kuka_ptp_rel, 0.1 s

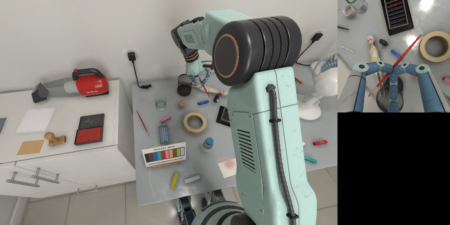R joints -5 32 75 -24 77 -88, 522 -49 129, -19 -39 -90, -24 91 -34, 1, tips 0 -11 132, 4 5 132, -7 4 132. Torso joints 147. Base. Head -10 56. Camera 53 198 635, 55 -10 -83, -18 -98 0

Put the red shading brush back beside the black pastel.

PTP_REL {A1 -0.55, A2 0.83, A3 -2.39, A4 3.57, A5 0.45, A6 5.92}
GRIP(1.2)
